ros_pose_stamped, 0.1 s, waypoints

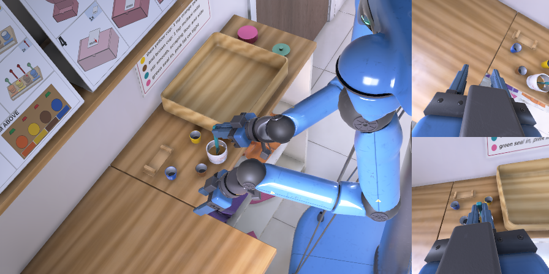R 470 -19 137, 85 -22 -47, -25 -97 0, 11. L 470 215 118, 65 0 -76, 0 -100 0, 54. Base. Camera 139 1037 1554, 20 -57 -79, -97 -21 -10
right_pose: {position: {x: 0.4699, y: -0.0190, z: 0.1367}, orientation: {x: 0.851, y: -0.107, z: 0.510, w: 0.065}}
right_gripper: {position: 0.0108}
left_pose: {position: {x: 0.4703, y: 0.2150, z: 0.1178}, orientation: {x: 0.939, y: 0.000, z: 0.344, w: 0.001}}
left_gripper: {position: 0.0538}
base: {forward: 0.0000, left: 0.0000, turn_left: 0.000}

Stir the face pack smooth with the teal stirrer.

right_pose: {position: {x: 0.4758, y: -0.0223, z: 0.1371}, orientation: {x: 0.851, y: -0.107, z: 0.511, w: 0.065}}
right_gripper: {position: 0.0000}
left_pose: {position: {x: 0.4698, y: 0.2150, z: 0.1182}, orientation: {x: 0.939, y: 0.000, z: 0.344, w: 0.001}}
base: {forward: 0.0002, left: 0.0002, turn_left: -0.001}
